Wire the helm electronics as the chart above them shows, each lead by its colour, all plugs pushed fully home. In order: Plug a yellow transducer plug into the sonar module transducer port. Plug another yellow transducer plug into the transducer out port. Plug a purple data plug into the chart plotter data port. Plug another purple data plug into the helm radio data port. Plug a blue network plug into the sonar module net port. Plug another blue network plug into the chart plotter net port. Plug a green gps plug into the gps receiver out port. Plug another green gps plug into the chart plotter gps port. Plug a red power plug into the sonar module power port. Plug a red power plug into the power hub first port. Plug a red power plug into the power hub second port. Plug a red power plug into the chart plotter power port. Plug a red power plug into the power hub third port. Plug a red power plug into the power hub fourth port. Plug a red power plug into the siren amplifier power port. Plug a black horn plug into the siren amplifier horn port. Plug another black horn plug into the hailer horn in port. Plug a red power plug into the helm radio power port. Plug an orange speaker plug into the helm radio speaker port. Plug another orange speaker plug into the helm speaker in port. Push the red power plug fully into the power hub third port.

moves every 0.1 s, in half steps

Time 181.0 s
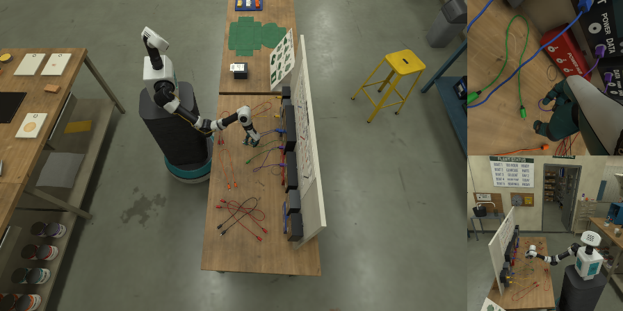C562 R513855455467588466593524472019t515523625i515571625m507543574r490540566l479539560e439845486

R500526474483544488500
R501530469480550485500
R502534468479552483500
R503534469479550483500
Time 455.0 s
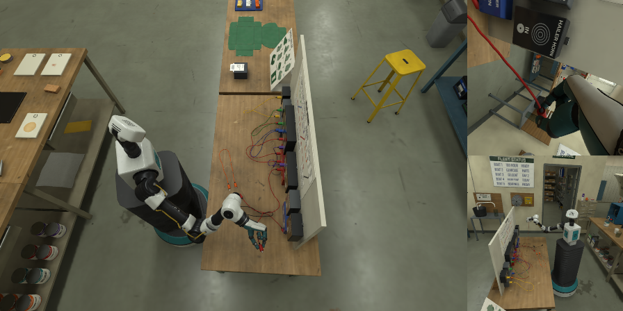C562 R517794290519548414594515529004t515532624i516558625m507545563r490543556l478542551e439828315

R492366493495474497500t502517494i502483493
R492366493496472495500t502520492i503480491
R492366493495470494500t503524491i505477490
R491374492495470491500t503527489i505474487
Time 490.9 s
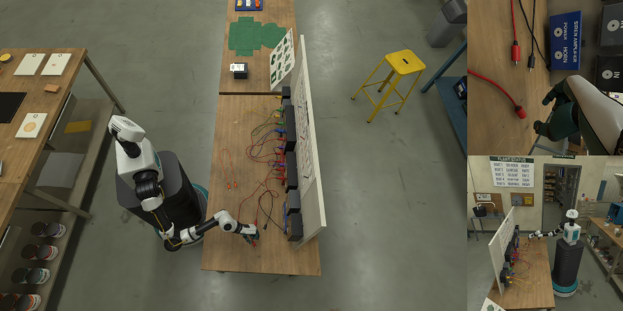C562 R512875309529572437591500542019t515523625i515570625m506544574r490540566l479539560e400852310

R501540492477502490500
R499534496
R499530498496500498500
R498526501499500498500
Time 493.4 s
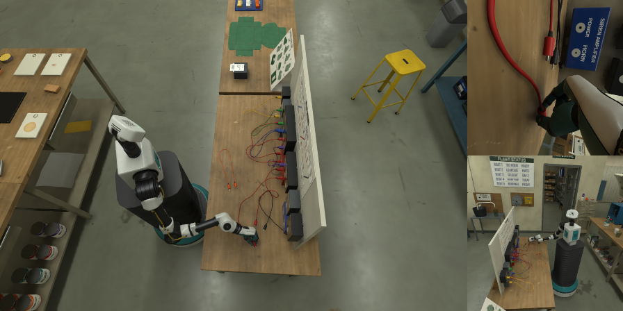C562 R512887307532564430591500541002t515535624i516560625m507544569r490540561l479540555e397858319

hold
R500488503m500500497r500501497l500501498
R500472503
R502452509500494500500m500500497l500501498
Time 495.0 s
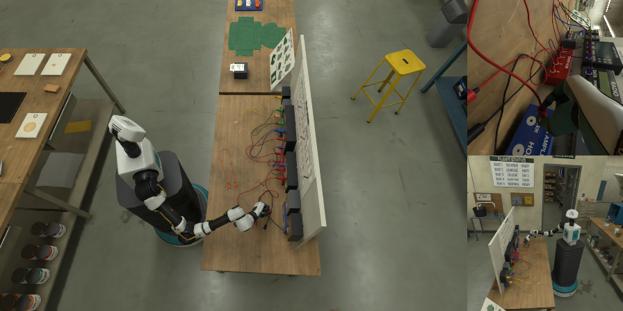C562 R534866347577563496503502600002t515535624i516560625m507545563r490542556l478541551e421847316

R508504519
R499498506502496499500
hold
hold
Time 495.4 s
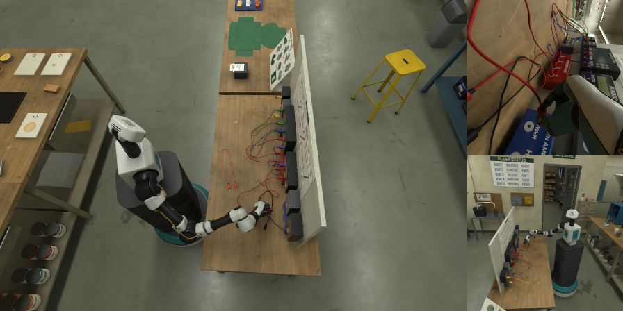C562 R536866350578563502497500600002t515535624i516560625m507545563r490542556l478541551e423846318

hold
hold
R514514499
R532532498
R544540498
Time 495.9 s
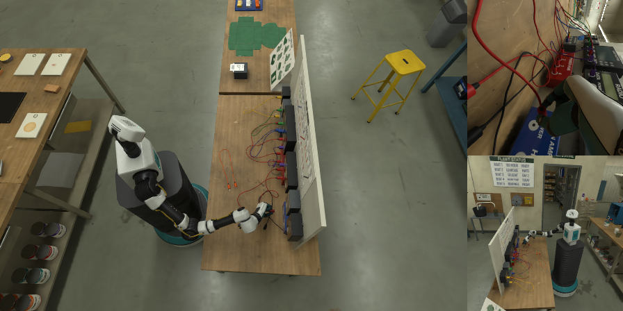C562 R540871349578563503497500600002t515535624i516560625m507545563r490542556l478541551e426846321

R543536499
R533524499
R520512499
R510500500
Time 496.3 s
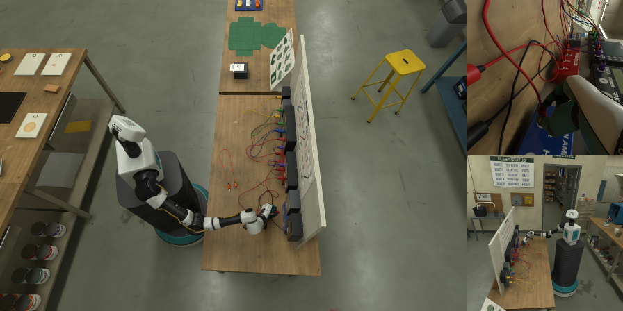C562 R546876349578563503497500600002t515535624i516560625m507545563r490542556l478541551e432845327

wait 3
Rt505533484i507465481
hold
R494496502
hold
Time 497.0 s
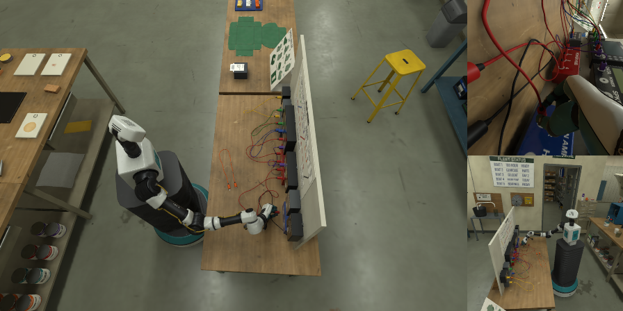C562 R546876349578563502497500600002t515535624i516560625m507545563r490542556l478541551e433844328

hold
hold
R500496500
R504496502500504503500
R508496504499508506500
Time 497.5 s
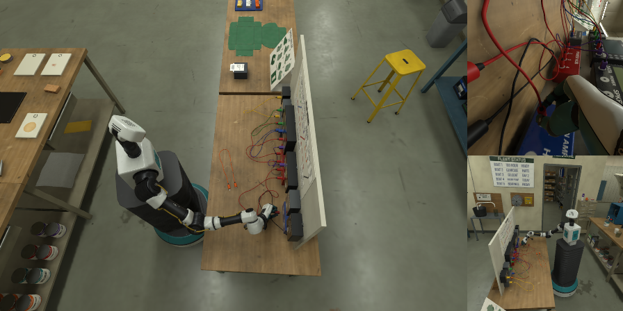C562 R547876348577563502498500600002t515535624i516560625m507545563r490542556l478541551e433844328

R509494505501510507500
R510494502499508506500
R508496501
R504498499
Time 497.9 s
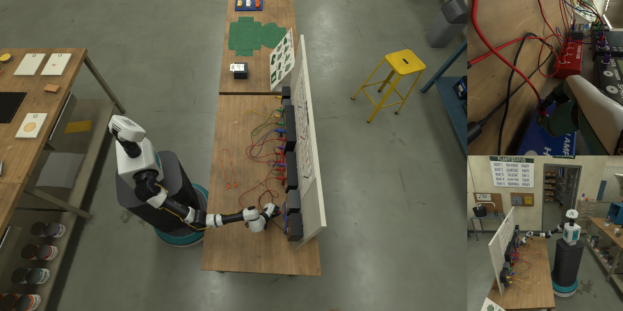C562 R549876349575566498503500600002t515535624i516560625m507545563r490542556l478541551e435844331

R503496500
R504494502
R506494501
R506496501
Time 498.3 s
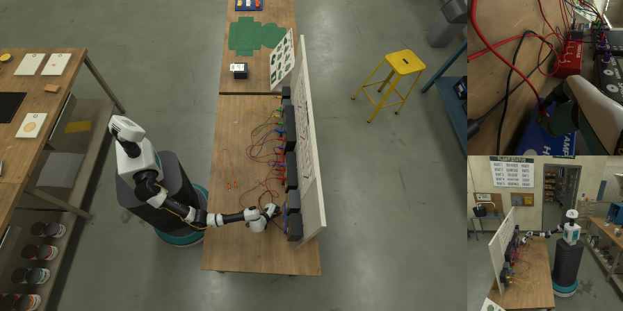C562 R550876348575566498503500600002t516535624i516560625m507545563r490542556l478541551e437843332

R508496501
R508496501
R511496501
R498498501
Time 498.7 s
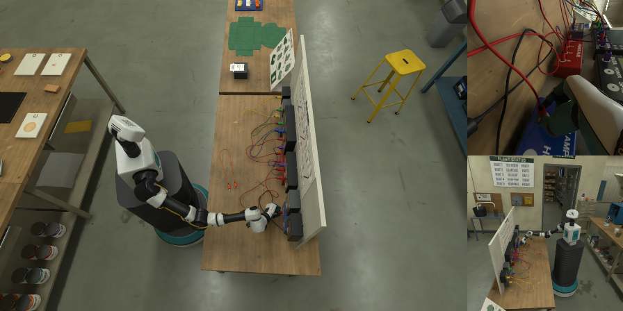C562 R551876349575566498503500600002t517535624i516560625m507545563r490542556l478541551e438842333

hold
hold
hold
hold
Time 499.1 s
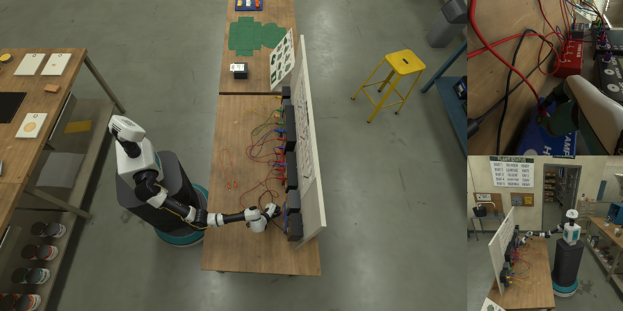C562 R551876348575566498503500600002t516535624i516560625m507545563r490542556l478541551e437842332

hold
R500494500500502503500
R503492500502502509500
R507490499502500512500
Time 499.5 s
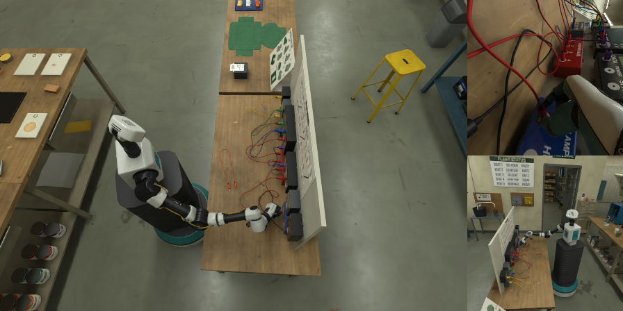C562 R551876348572569498503500600002t516535624i516560625m507545563r490542556l478541551e438842333

R510492500
R512494498
R513496497
R515494496
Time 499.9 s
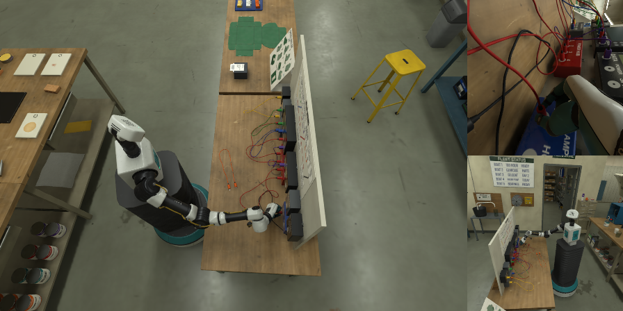C562 R552876348571571498503500600002t517535624i516560625m507545563r490542556l478541551e441839334

R516496497
R517496496t502532485
R519496495t502534483i507466481
R519496495
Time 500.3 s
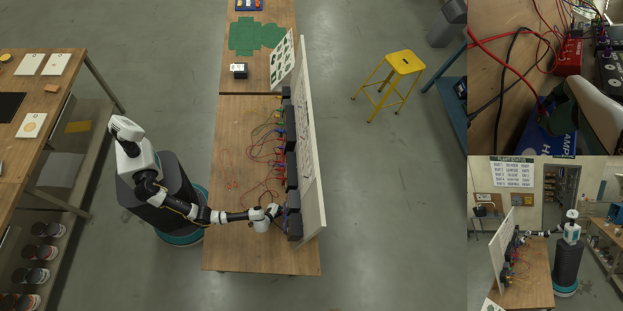C562 R553876348570571499502500600002t518535624i516560625m507545563r490542556l478541551e443838335

R518494493
R521494494
R523494494
R525494493
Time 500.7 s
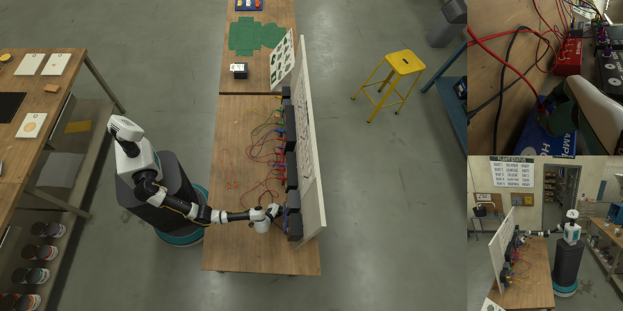C562 R553876348570571499502500600001t520536623i516561625m507545563r490542556l478541551e444836335

R501502502500500500500
R500502503
hold
hold
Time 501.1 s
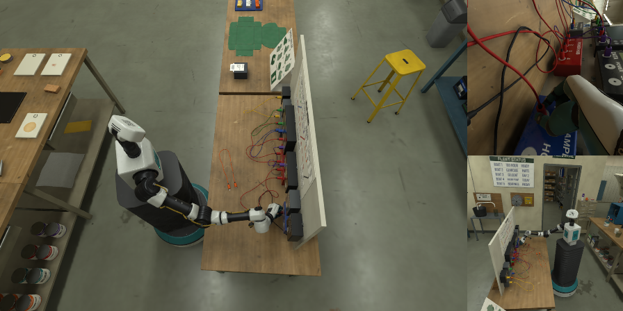C562 R553876348570571499502499600001t519536623i515561625m507545563r490542556l478541551e443837335

hold
hold
R500498503
hold
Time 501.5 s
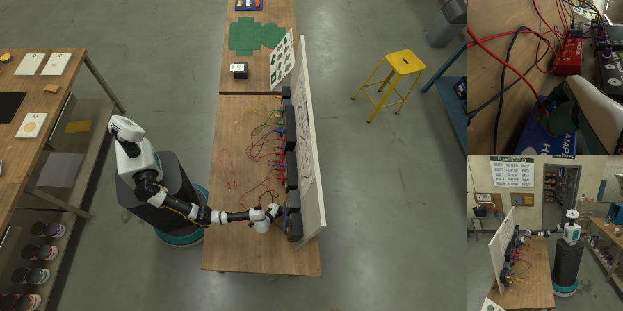C562 R553876348570571499502500600001t519536623i515561625m507545563r490542556l478541551e443837335

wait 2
Rt501525489i505473488
Rt500509497i501490497
R501500502t500499500i500501500
Rt500497500i500503500
R501500502t500496500i500505500
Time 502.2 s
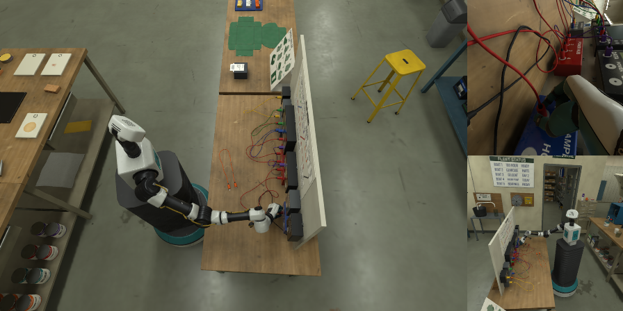C562 R554876348570571499502500600006t519533624i515564626m507545563r490542556l478541551e443837335

Rt498489500i500510499m500498503r500500503l500500503
Rt497489501i500507500m500499504r500499504l500499503
Rt497493501i500504500m500499509r500500505l501498506
Rm500499507r500500504
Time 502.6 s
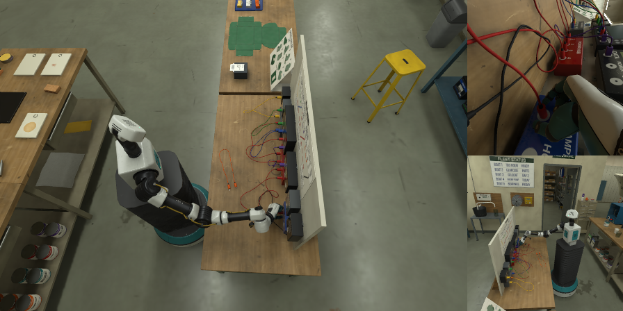C562 R554876348570571499502499600019t516523625i515571625m507543569r490542561l479540556e443837335

Ri500499500m499500506r500500503l500500503
Rt499500500r500500502l500500502
Rr500500502l500500502
Rm500500501
Rr500499501
R494492502r500499501
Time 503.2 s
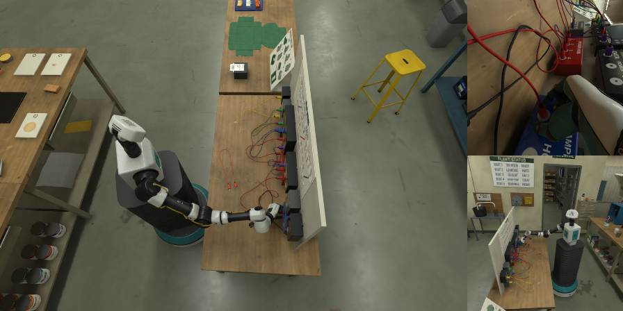C562 R554876348570571499502499600019t515523625i515571625m506543574r490542564l478540559e443837335

R488482502
R481470502r500499501
R468460502
R454454503
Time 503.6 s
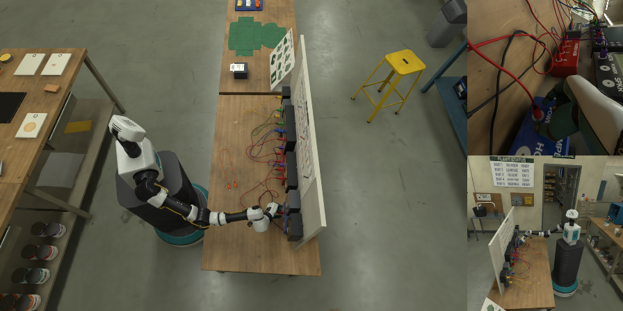C562 R551872348570571499502500600018t515523625i515571625m506543574r490540566l478540559e440840332

R433454503502500499500
R414456505
R397460506502500499500
R388460508
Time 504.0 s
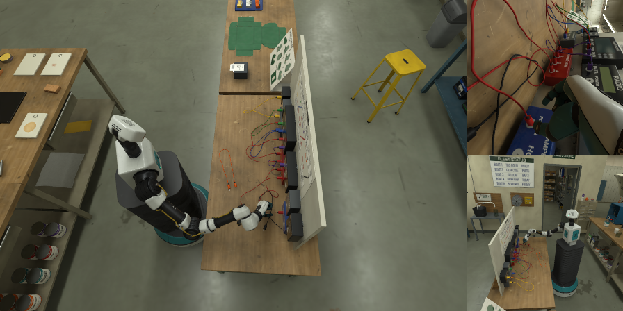C562 R535863349571571499503499600018t515523625i515571625m506543574r490540566l479540559e426845319

R387460509
R395462510
R418470509500500503500
R442478508
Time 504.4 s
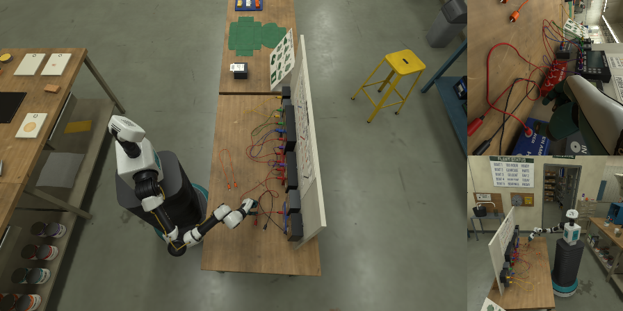C562 R515857350571571499502499600018t515523625i515571625m506543574r490540566l479540559e410838299

R471488505
R490494503498498501500
hold
hold
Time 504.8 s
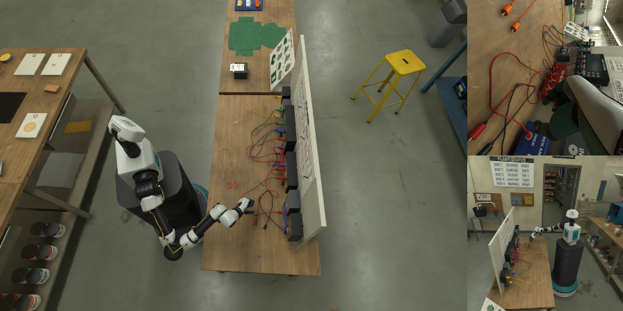C562 R511855351570572499502500600018t515523625i515571625m506543574r490540566l479540559e408834295

hold
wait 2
R501498502
hold
hold
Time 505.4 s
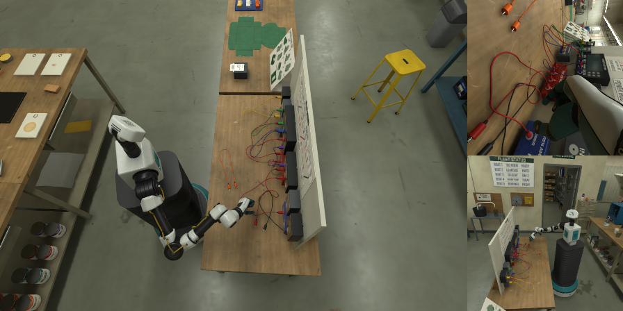C562 R511856351570572499502500600018t515523625i515571625m506543574r490540566l479540559e408835295

hold
B501500501
B502503509
B505508525
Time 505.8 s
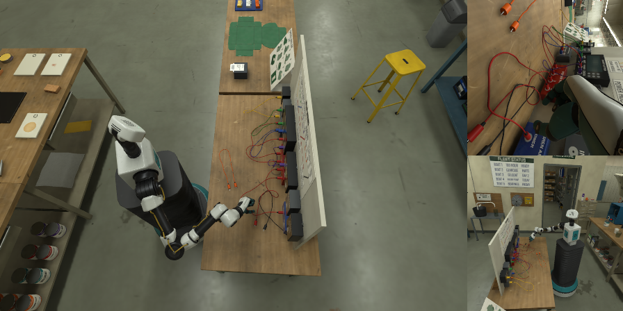C562 R512856353570572500500500600018t515523625i515571625m506543574r490540566l479540559e410834296

B508515543
B512520558
B513523566
B514524571
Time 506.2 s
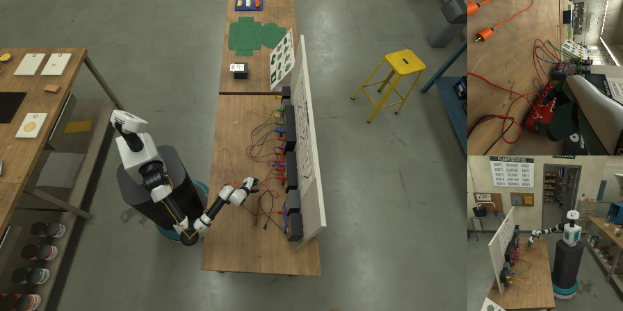C562 R519855383569572510486500599018t515523625i515571625m506543574r490540566l479540559e426835313

B513523568
B511520559
B509516547
B506510530
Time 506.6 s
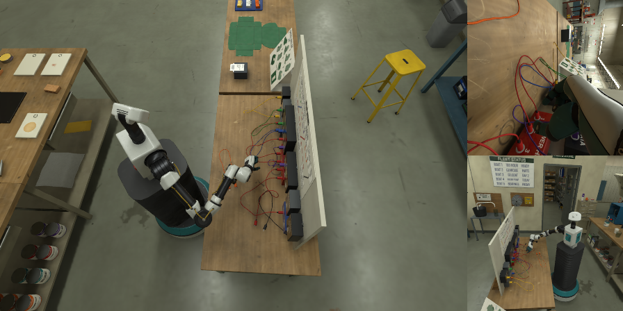C562 R521856422566572522469500595018t515523625i515571625m506543574r490540566l479540559e442834333

hold
hold
hold
hold
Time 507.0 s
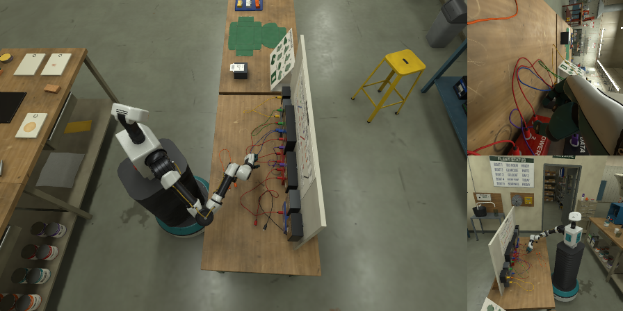C562 R521856423566572523468500595018t515523625i515571625m506543574r490540566l479540559e444834336

hold
R497496487494520505500
R497496467490540510500
R494496448489558512500
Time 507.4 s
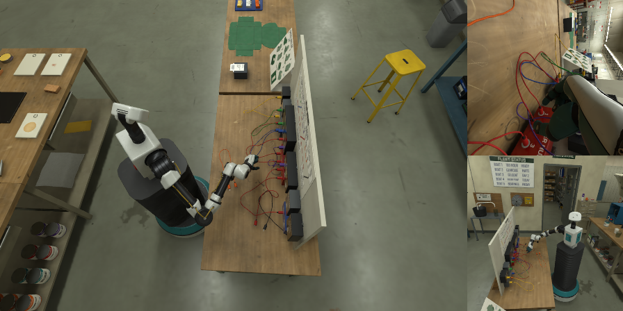C562 R521856419565575508484503599019t515523625i515571625m506543574r490540566l479540559e442834336

R495494440490566510500
R494496435492570509500
R495496433493572508500
R496500428497572505500
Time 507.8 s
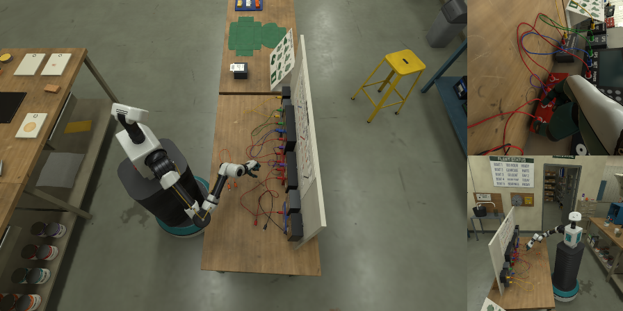C562 R520856404556579475531508595019t515523625i515571625m506543574r490540566l479540559e439837335

R501502425497572503500
R505506419498572501500
R507508420500572500500
R511510414502572499500
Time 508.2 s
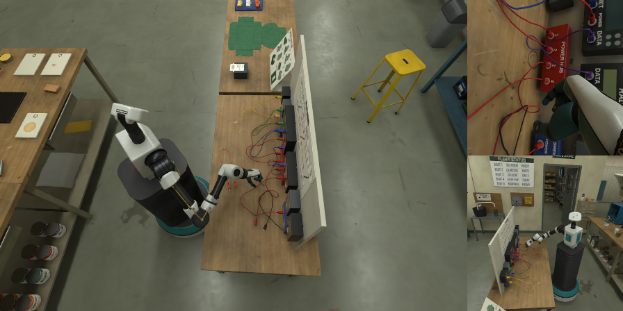C562 R520857387537580453572507569019t515523625i515571625m506543574r490540566l479540559e437839336

R514512415502572496500
R516514411503572495500
R518516411503572495500
R521514408503572495500
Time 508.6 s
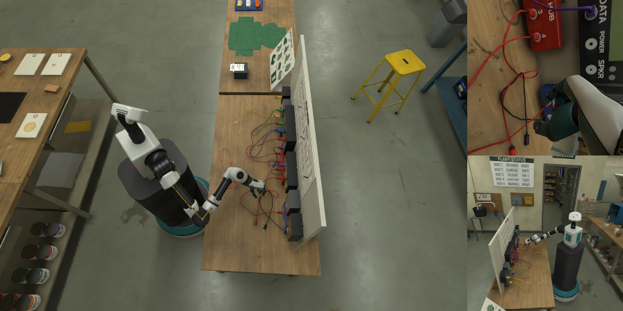C562 R523860371516581443595504532019t515523625i515571625m506543574r490540566l479540559e437840337

R524516409503572495500
R527514406503572495500
R531514404506570495500
R536512402506570495500
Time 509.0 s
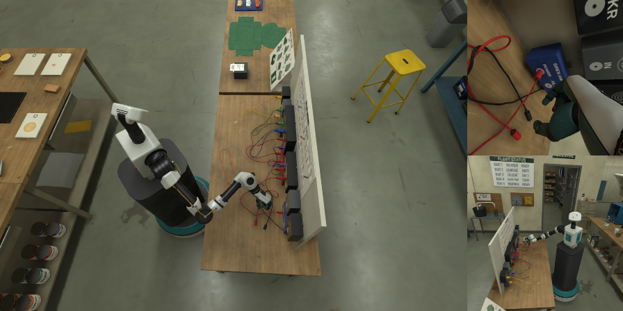C562 R527864352491583445599500484019t515523625i515571625m506543574r490540566l479540559e442840340

R539512405509566495500
R532510425507554497500
R522506444506538498500
R510502471502520499500
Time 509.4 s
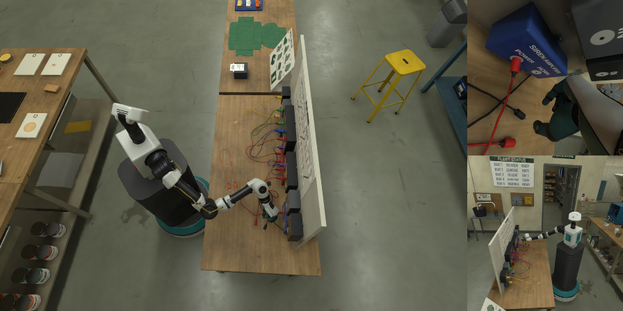C562 R534867337473586457585500448019t515523625i515571625m506543574r490540566l479540559e449838347

hold
R497496500500500500500
hold
hold
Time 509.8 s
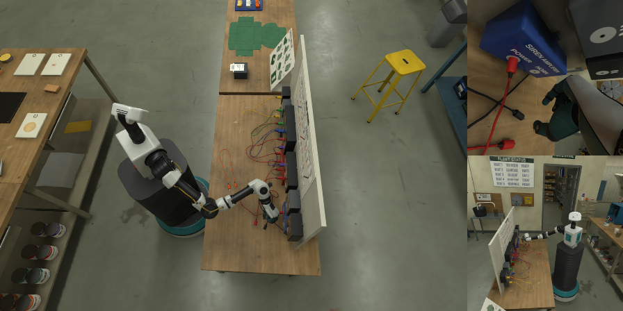C562 R534867335472586458584500445019t515523625i515571625m506543574r490540566l479540559e450837347

hold
R496514495487496506500
R494532492474492513500
R490548490467488519500
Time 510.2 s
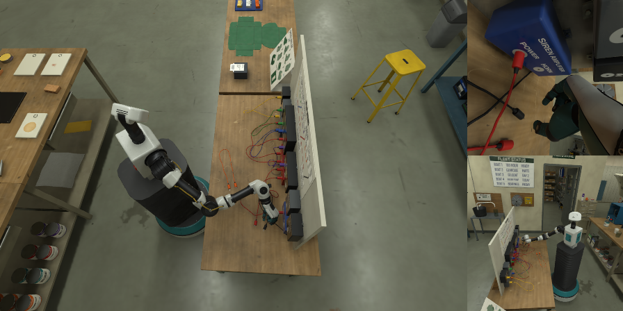C562 R534870334470582450585499447019t515523625i515571625m506543574r490540566l479540559e450840351

R490550490463486522500
R490548490470488517500
R492542496479492512500
R495532497
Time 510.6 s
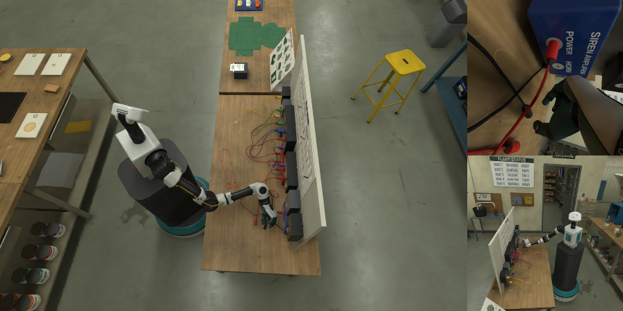C562 R532880332465565432589500454019t515523625i515571625m506543574r490540566l479540559e448846360

R496528498496498501500
R497524500
R496522501
R498514501
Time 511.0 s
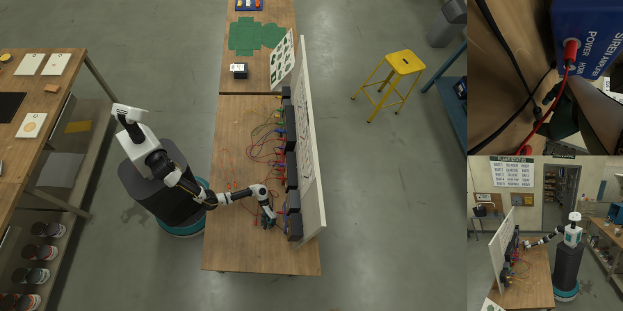C562 R532886331466564431589500455019t515523625i515571625m506543574r490540566l479540559e448848362

R498510501
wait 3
R497496500
hold
Rt500506500i500495500
